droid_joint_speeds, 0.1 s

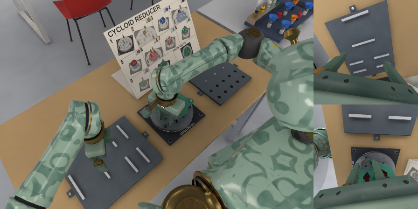R joints 101 -6 -91 90 126 -108 11, 392 109 93, -1 0 -100, 88 48 -1, 35. L joints 106 80 -91 130 -124 113 85, 376 347 116, 1 0 -100, 96 -29 1, 110. Torso joints 272. Base. Camera 66 308 754, 50 -25 -83, -48 -88 -2

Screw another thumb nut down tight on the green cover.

[-0.26, -0.06, 0.27, -0.07, 0.01, -0.48, -1.84, 0.68, 0.00, 0.01, 0.00, 0.00, 0.00, 0.00, -0.01, 0.00, 0.000, 0.000, 0.000, 0.00]
